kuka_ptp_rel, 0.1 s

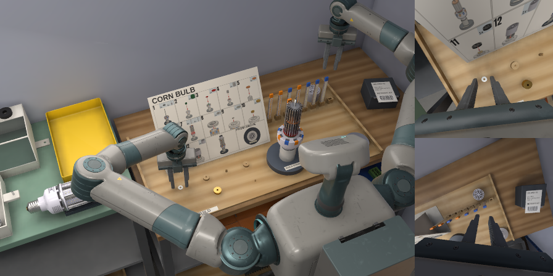R joints 113 48 -102 73 -76 99 -123, 677 -421 241, 0 1 -100, -52 -85 -1, 28. L joints 109 46 -120 117 94 -70 52, 533 247 37, 0 0 -100, -27 -96 0, 37. Torso joints 570. Base. Camera -465 514 1468, 61 -23 -76, -38 -93 -2

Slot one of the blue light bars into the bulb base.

R: PTP_REL {A1 -1.62, A2 0.49, A3 0.35, A4 0.79, A5 -0.87, A6 -1.29, A7 -6.45}
